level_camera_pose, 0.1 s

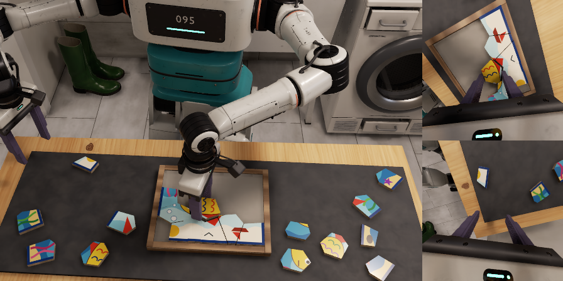R -449 832 683, 0 100 0, -43 0 -90, 77. L -24 866 534, 0 100 0, -34 0 -94, 52. Base. Camera 916, 0 76 65, 100 0 0
R388708421500600500457500410077 L494716384500600500466500406052 B500500500

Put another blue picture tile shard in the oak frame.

L494717382500600500466500406043
